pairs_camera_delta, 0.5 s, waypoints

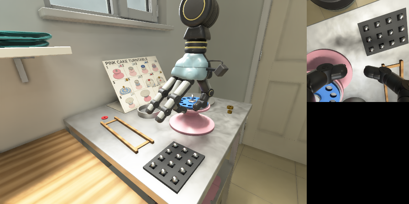R 114 29 452, -2 95 32, -89 13 -44, 29, tips 0 -31 157, 30 125 157, 0 21 160, -30 125 157. Base. Camera 315, -4 -93 -35

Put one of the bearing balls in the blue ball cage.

position x=-19 y=+36 z=-8 rotation rx=-0.2 ry=+2.9 rz=+2.2 grip=-9 thumb thumb_x=+0 thumb_y=+7 thumb_z=+1 index index_x=+0 index_y=+0 index_z=+0 middle middle_x=+0 middle_y=-1 middle_z=+0 ring ring_x=+0 ring_y=+0 ring_z=+0 | base forward=+0 left=+0 turn_left=+0.0
